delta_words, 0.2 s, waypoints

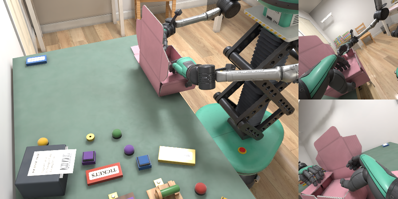R 37 606 976, 12 24 -96, -90 -39 -21, 42, tips 20 21 124, 21 78 126, 4 78 125, -10 81 122, -27 82 109. L 129 618 795, -10 91 40, 32 41 -85, 50, tips 15 -14 124, 21 -79 126, 4 -79 126, -13 -79 122, -28 -81 109. Base. Camera 1482, 0 68 74, 100 0 0

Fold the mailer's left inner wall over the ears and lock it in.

R down 11 near 1 tipright 1 open 4t495496500i500500500m500500500r498497500l500499500 L left 2 down 4 away 8 tipnear 7 cw 1 tipright 5 close 4t500497500i500502500m500502500r500504500l500504500
